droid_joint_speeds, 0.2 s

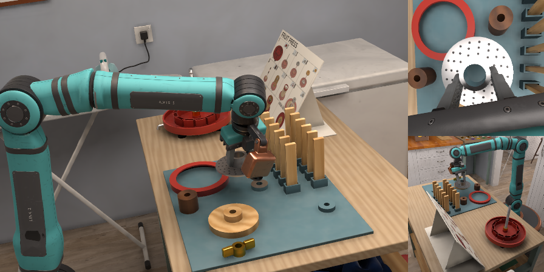R joints 6 2 97 20 90 65, 646 12 124, -11 35 -93, 95 31 0, 47. Base. Camera 486 -1265 820, 5 90 -43, 99 -11 -11

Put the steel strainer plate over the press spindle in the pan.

[-0.39, -0.19, 0.07, 0.05, -0.02, 0.41, 0.67, 0.000, 0.000, 0.00]
